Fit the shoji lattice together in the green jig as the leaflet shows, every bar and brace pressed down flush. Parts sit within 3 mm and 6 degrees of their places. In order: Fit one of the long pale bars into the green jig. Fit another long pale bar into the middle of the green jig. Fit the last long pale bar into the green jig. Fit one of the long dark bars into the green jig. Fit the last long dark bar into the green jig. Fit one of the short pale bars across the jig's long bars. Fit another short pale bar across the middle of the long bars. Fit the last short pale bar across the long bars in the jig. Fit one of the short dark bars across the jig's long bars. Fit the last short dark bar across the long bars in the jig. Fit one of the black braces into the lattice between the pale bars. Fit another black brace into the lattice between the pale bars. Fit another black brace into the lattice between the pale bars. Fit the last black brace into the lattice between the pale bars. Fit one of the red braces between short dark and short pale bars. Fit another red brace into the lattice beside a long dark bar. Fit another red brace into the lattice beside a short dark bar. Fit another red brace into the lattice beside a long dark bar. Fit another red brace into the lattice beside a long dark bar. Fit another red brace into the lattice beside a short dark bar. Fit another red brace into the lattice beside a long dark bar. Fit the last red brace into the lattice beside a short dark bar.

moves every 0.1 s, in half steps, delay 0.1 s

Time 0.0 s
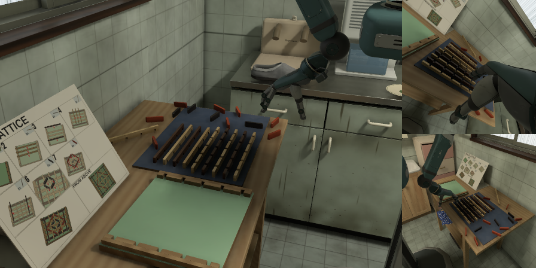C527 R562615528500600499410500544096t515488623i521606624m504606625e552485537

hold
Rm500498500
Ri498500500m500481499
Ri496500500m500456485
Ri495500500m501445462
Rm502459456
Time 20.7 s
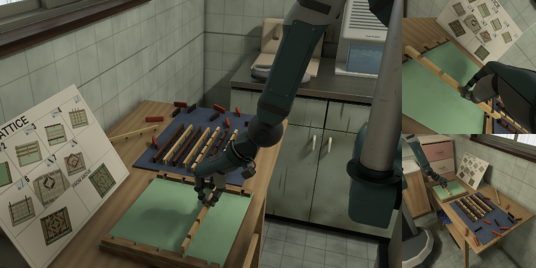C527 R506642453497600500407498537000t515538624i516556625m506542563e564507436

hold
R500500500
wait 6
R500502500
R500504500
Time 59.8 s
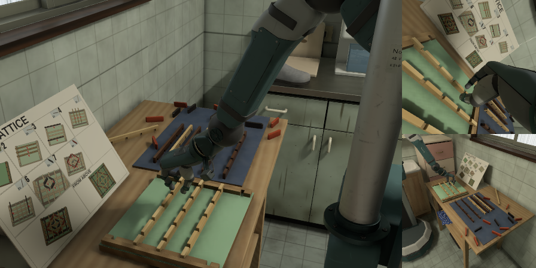C527 R487637462502598522407493537006t515531624i516562625m506543574e551511417

B509500501
B519500502
R502500504 B530500503
B539500505
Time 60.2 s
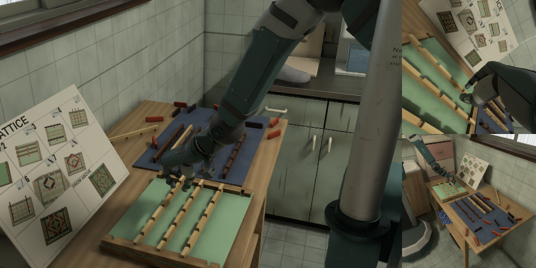C527 R489637465502598522407493537006t515531624i516562625m506543574e553511420

B547500506
B555500507
B561500507
B565501508
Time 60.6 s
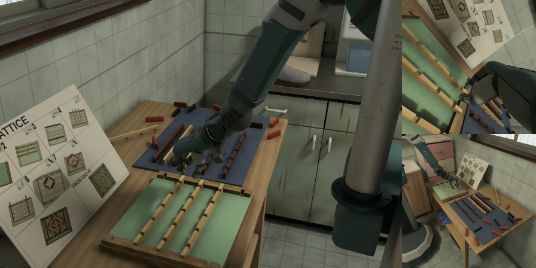C527 R495637482501598522407493535006t515531624i516562625m506543574e560511438

B567501509
B568501507
B567500506
B566500506
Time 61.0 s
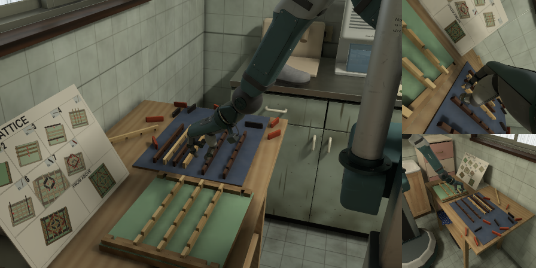C527 R504637509501598522406493533006t515531624i516562625m506543574e571511470

B562501508
B556501508
B550500504
B542500503
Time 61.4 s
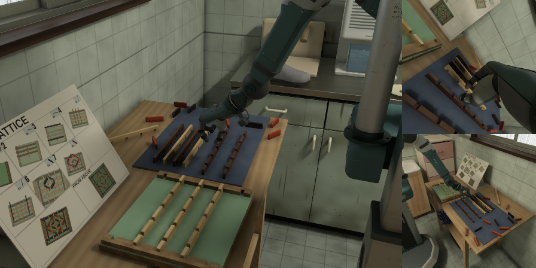C527 R511637530500598522405493531006t515531624i516562625m506543574e579511492

B533500504
B523500503
B513500501
hold
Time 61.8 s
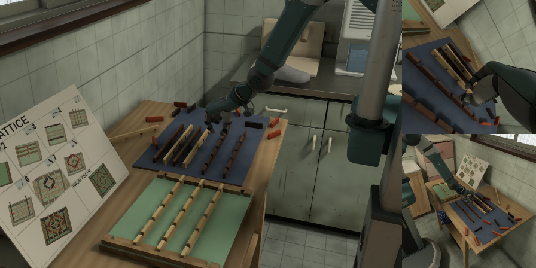C527 R515637542500598522405493530006t515531624i516562625m506543574e582511502

hold
hold
hold
hold
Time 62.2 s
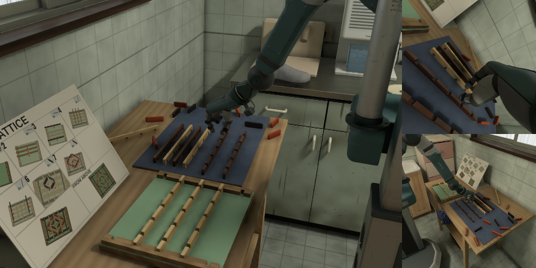C527 R515637542500598522405493530006t515531624i516562625m506543574e582511502

hold
hold
hold
hold
hold
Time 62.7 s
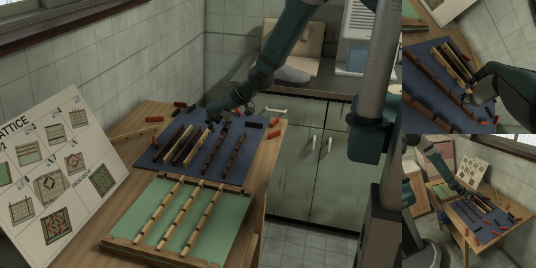C527 R515637542500598522405493530006t515531624i516562625m506543574e582511502

R503520502
R503540505
R503552505500500500500
R502550504
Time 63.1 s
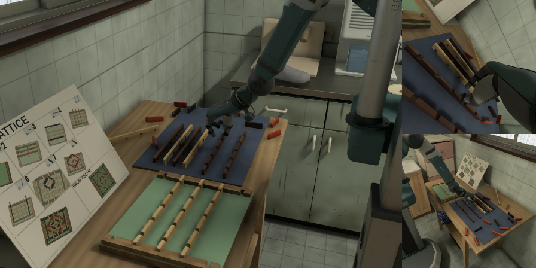C527 R516645543500598522405494530006t515531624i516562625m506543574e580517504

R502538501
R502522501
R500510500
hold
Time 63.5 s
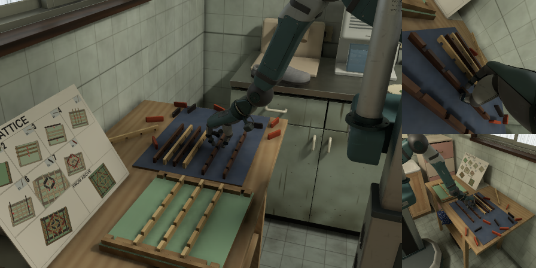C527 R516650543500598522405493530006t515531624i516562625m506543574e578521505

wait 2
Rt500504500i500497500
hold
Rt500504500i500497500
Rt499504500i500496500
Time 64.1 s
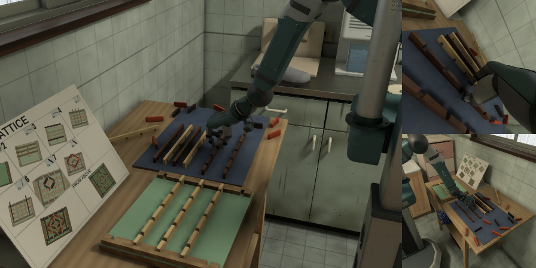C527 R516650543500598522405493530002t516534624i516559625m506543574e578521505

hold
Rt500504500i501496500
Rt500501500i500499500
Rt501505498i501495498m500500499
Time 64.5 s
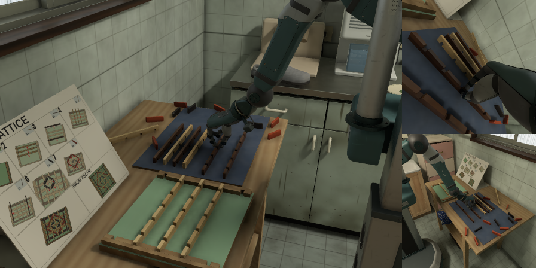C527 R516650543500598522405493530000t515537625i516557626m506543574e578521505

Rt501508497i501491497m500500497
Rt501509497
R500494500t501509497m500500497
R500486500m500500497
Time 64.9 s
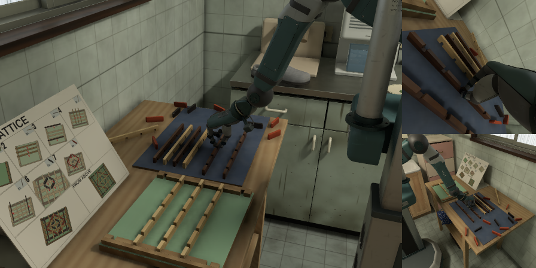C527 R516650543500598522405493530000t515537624i516556625m506543571e578521505

R502474501m500500497
R502458501i502491497m500500497
R505444497
R513430490500500500500m500500497
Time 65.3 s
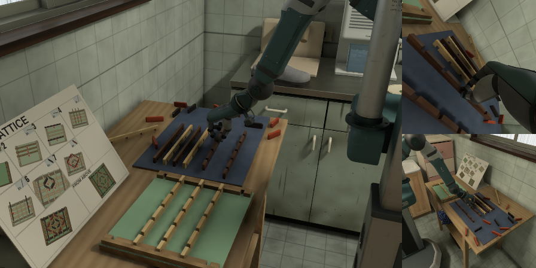C527 R516643543500598522405493530000t515538624i516556625m506544568e580517504

R533436478
R557460463m500500497
R573484453
R579496448
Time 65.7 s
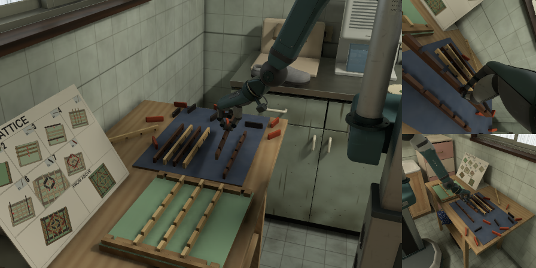C527 R525632537500597522405493530000t515538624i517556625m506544565e587505499

R579500448m500501498
R577500451
R562500460500498497500
R542500472
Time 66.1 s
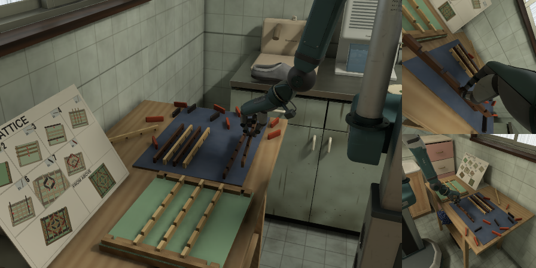C527 R543632525500597522405493529000t515538624i517556625m506545563e593497495

R524502486
R511502493
hold
hold
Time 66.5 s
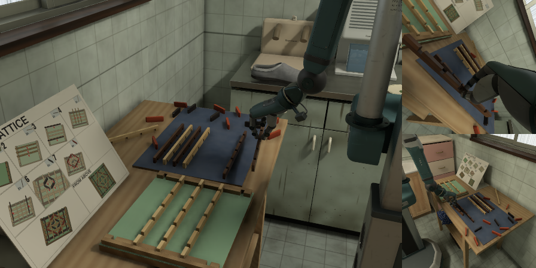C527 R546632523500598522405494529000t515538624i517556625m506545563e593497495

hold
Rm499498500
hold
hold
Rm500498500
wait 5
B498500500
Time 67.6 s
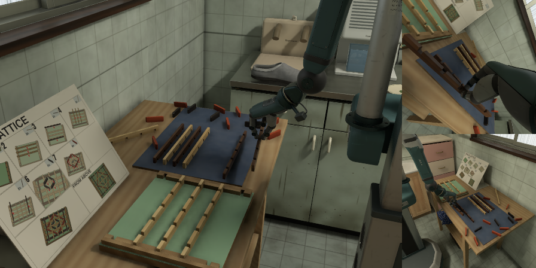C527 R546632523500598522405494529000t515538624i517556625m506541563e593497495

B491500499
B480500498
B469500497
B459500495
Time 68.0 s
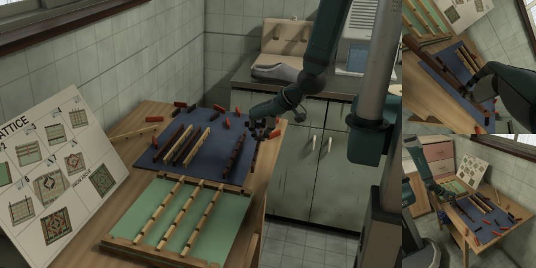C527 R544632518500598522405494529000t515538624i517556625m506541563e591497487

B451500494
B444500493
B439500493
B434501492
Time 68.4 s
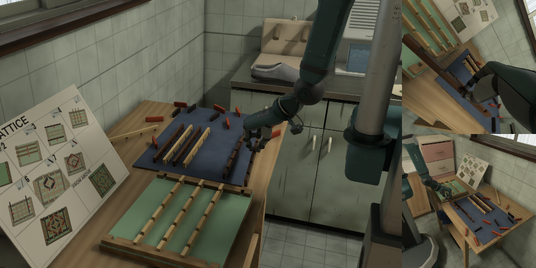C527 R539632502501598522405494531000t515538624i517556625m506541563e586497473

B432501492
B432500494
B434500495
B436501493
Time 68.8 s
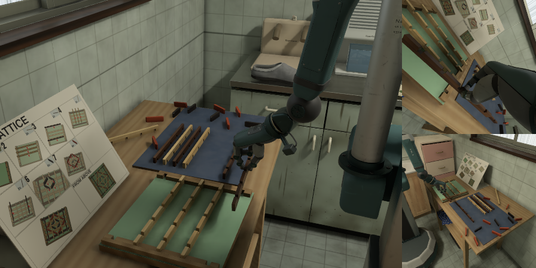C527 R529632473501598522406494533000t515538624i517556625m506541563e574497440

B442501493
B448500495
B456500497
B465500496
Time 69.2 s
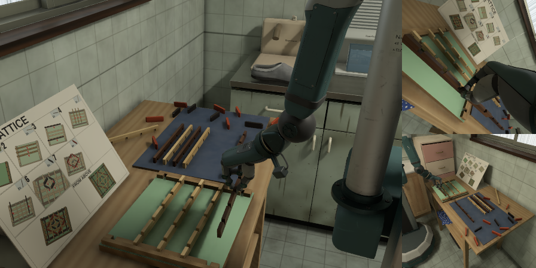C527 R522632454502598522406494535000t515538624i517556625m506541563e568497424

B475500497
B486500498
R500500503
hold
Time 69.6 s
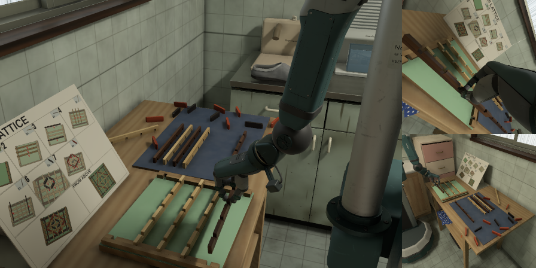C527 R518632444502597522407494536000t515538624i517556625m506541563e564497413

hold
hold
hold
hold
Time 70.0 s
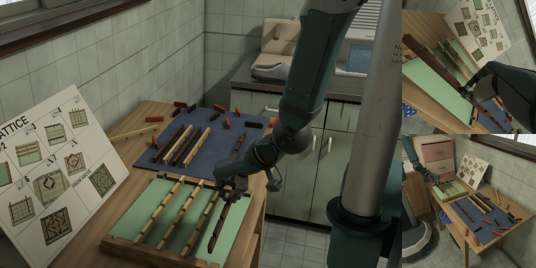C527 R518632445502598522407494536000t515538624i517556625m506541563e564497413

hold
R503514505502502504500
R506530512503504505500
R506540515502504507500
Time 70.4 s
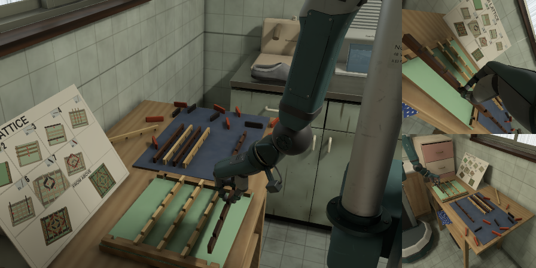C527 R518633445501597523407493536000t515538624i517556625m506541563e563498414

R506540512502504507500
R503530505
R500516503
R500506503
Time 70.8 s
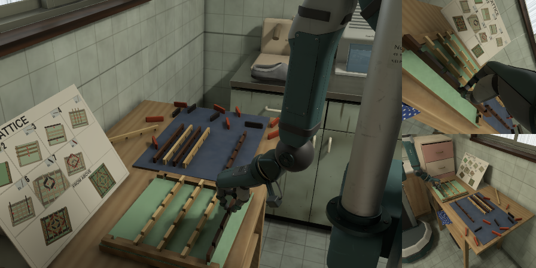C527 R519641447498597524408489539000t515538624i517556625m506541563e558505420

R502502501500500500500
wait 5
R501500498
hold
R503502500500502503500
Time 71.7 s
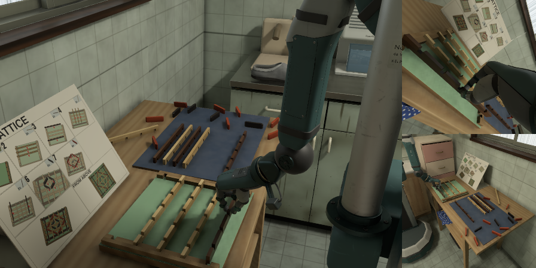C527 R519642448498597524409489539000t515538624i517556625m506541563e557506420

hold
R500504500
R500506500
R500508500
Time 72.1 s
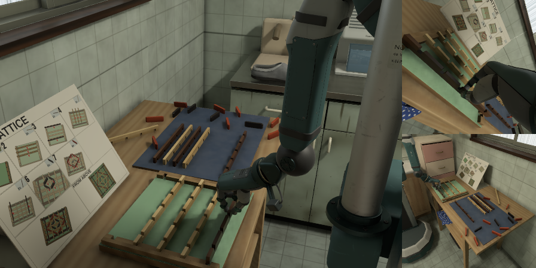C527 R519643448497597524409487539000t515538624i517556625m506541563e557507421

R500508497
R500506497
hold
hold
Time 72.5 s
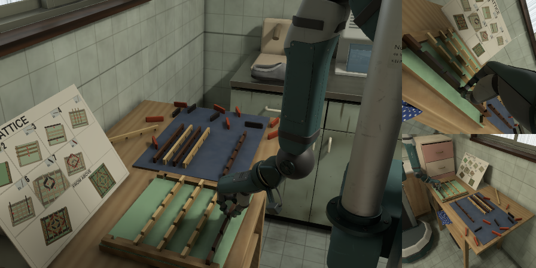C527 R519644447497597524409487539000t515538624i517556625m506541563e556509421

hold
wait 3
R500502500
R500506500
R500508500
